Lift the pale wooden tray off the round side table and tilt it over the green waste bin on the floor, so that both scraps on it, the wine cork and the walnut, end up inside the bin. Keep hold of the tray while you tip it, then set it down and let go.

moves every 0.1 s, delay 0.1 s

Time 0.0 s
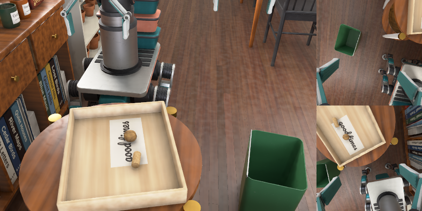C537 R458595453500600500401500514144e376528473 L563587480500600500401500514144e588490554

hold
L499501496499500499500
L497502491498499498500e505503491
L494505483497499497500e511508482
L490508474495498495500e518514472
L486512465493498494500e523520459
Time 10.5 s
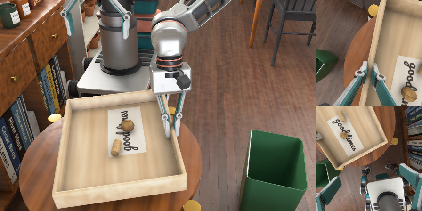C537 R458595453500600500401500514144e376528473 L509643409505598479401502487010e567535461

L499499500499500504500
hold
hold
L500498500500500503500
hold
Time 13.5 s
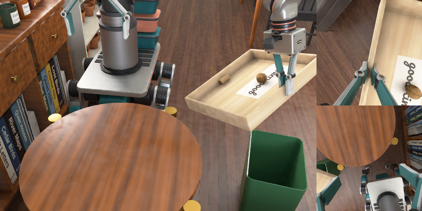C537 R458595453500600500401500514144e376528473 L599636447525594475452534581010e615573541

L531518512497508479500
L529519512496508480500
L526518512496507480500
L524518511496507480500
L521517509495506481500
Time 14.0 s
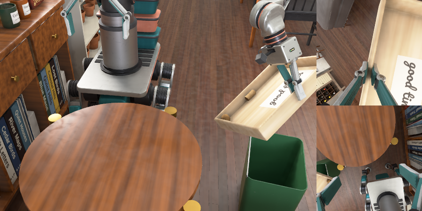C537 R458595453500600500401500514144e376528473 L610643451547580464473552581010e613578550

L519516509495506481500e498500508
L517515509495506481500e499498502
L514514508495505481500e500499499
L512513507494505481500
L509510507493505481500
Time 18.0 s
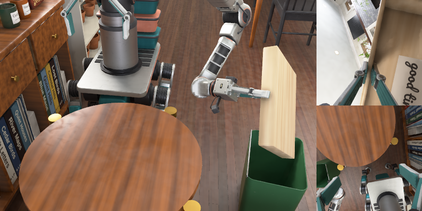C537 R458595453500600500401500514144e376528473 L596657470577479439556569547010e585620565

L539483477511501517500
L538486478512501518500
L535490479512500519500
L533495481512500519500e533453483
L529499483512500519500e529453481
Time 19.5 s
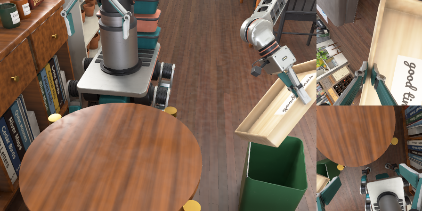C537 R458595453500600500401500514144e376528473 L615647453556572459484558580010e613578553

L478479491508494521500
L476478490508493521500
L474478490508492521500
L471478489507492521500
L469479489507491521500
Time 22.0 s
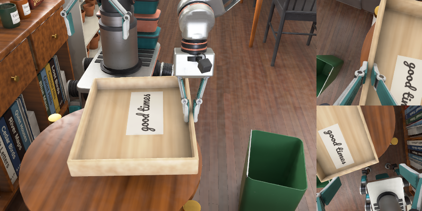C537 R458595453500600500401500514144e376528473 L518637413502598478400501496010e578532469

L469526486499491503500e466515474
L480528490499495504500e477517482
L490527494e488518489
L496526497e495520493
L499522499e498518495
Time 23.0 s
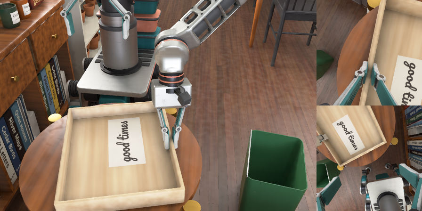C537 R458595453500600500401500514144e376528473 L509655409501598478401498487010e566541459

Le498503498
hold
hold
hold
L500501501500500498538
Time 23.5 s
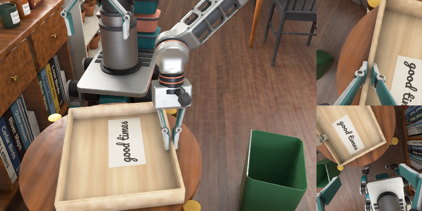C537 R458595453500600500401500514144e376528473 L509655409501598478401498487010e566542459

hold
hold
hold
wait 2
L500497500
L500492500
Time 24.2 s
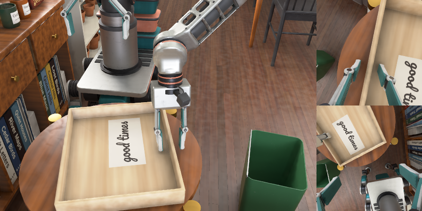C537 R458595453500600500401500514144e376528473 L509656409503598478401500487048e565541459

L500484501e506493505
L500475502
L500465502500500500540
L500457503500500500540
L499452504500500500540e509473512
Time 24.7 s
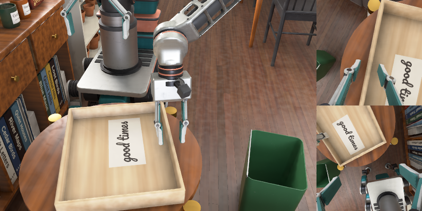C537 R458595453500600500401500514144e376528473 L509647410503597478401500487048e568535462

L499449504500500500540e510472514
L499451504501500500540e508475513
L499455504501500500540e505476512
L500463503501500500537e503480510
L500473503e504487508
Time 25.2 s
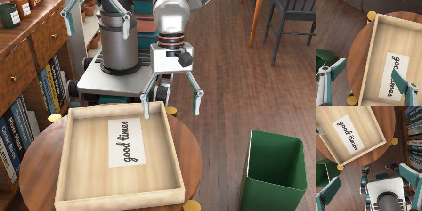C537 R458595453500600500401500514144e376528473 L508627412502597478401500487141e571525467

L500483501
L500491501
hold
hold
hold
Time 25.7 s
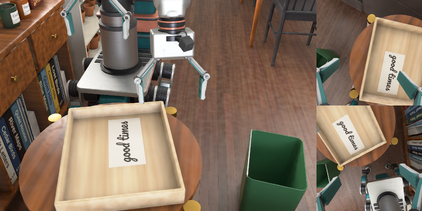C537 R458595453500600500401500514144e376528473 L508621412502598478401500487144e572523468

hold
hold
hold
hold
hold
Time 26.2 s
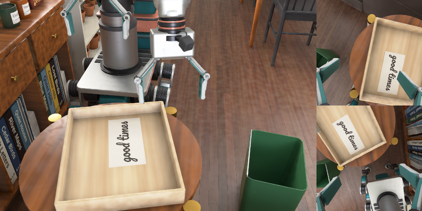C537 R458595453500600500401500514144e376528473 L509621412502598478401500487144e572523468

hold
hold
hold
hold
hold
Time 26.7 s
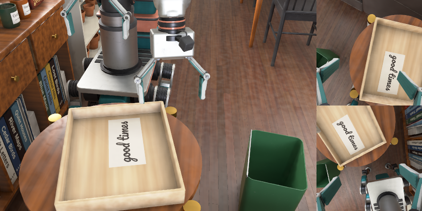C537 R458595453500600500401500514144e376528473 L509621412502598478401500487144e572523468

done
